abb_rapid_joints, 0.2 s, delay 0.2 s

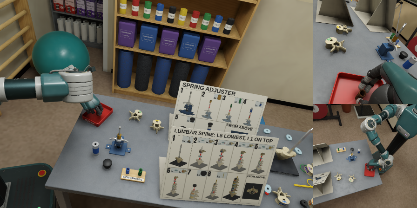R joints 88 -1 -120 98 -121 94 -7, 477 82 41, 24 15 -96, 50 -87 -1, 17, tips 15 29 124, 23 60 125, 6 62 126, -10 42 56, -22 41 51. Torso joints 666. Base. Camera 427 -710 846, 31 67 -67, 95 -27 16
MoveAbsJ [87.8,-1.4,-119.8,97.9,-120.8,93.6,-7.1], vmax, fine, tool0;
g_MoveTo 16.8;
Set_thumb [14.9,29.4,124.4];
Set_index [23.2,60.3,125.5];
Set_middle [6.5,62.1,125.9];
Set_ring [-10.4,42.1,56.2];
Set_little [-21.9,41.3,51.4];
Set_torso [665.5];
Set_base [0.0,0.0,0.0];

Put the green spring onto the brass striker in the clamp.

MoveAbsJ [93.2,3.3,-116.4,106.6,-116.9,96.9,-6.3], vmax, fine, tool0;
g_MoveTo 28.0;
Set_thumb [14.9,25.4,124.4];
Set_index [23.3,68.3,125.5];
Set_middle [6.5,68.5,124.9];
Set_ring [-10.4,40.1,62.2];
Set_little [-21.0,39.7,57.7];
Set_base [0.0,0.1,0.0];
